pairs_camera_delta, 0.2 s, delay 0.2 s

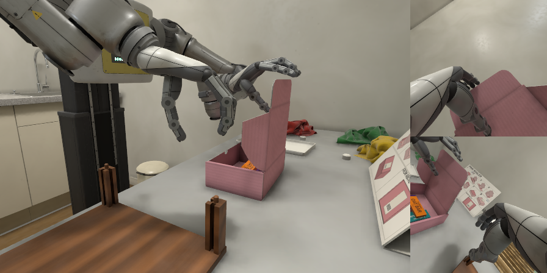R -7 -13 402, 20 96 21, 97 -17 -15, 55, tips 13 15 134, 25 87 135, 7 86 135, -12 88 132. L 187 -110 593, 68 62 -40, -39 76 51, 98, tips 9 6 134, 25 -108 136, 6 -109 135, -12 -109 132. Base. Camera 1037, 1 -97 -24

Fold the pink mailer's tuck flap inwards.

R: grip=-1 thumb thumb_x=+0 thumb_y=+0 thumb_z=+0 middle middle_x=+0 middle_y=+0 middle_z=+0 ring ring_x=+0 ring_y=+0 ring_z=+0 | L: position x=-13 y=+14 z=+12 rotation rx=+0.0 ry=+0.0 rz=+0.0 thumb thumb_x=+0 thumb_y=+0 thumb_z=+0 middle middle_x=+0 middle_y=+0 middle_z=+0 ring ring_x=+0 ring_y=+0 ring_z=+0 | base forward=+0 left=+0 turn_left=+0.0
